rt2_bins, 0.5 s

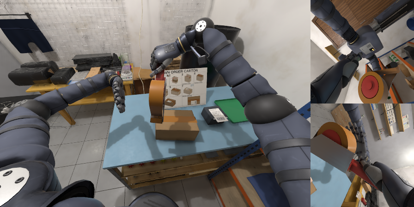R 574 149 1175, 30 39 -87, -57 81 16, 0, tips 66 96 78, 22 43 80, 5 42 75, -12 40 69, -28 43 67. L 423 181 1140, 4 -100 2, 99 4 -16, 30, tips 55 -104 75, 27 -144 97, 4 -153 102, -18 -145 97, -40 -123 85. Base. Head 17 43. Camera 135 23 1396, 70 22 -68, 30 -96 0

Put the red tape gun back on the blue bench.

0 128 129 128 128 127 128 255 128 128 128 128 128 128 128 128 128 128 128 128 128 128 128 128 129 128 128 128 129 176 128 128 128 128 128 128 128 128 128 128 128 128 128 128 128 127 128 129 128 128
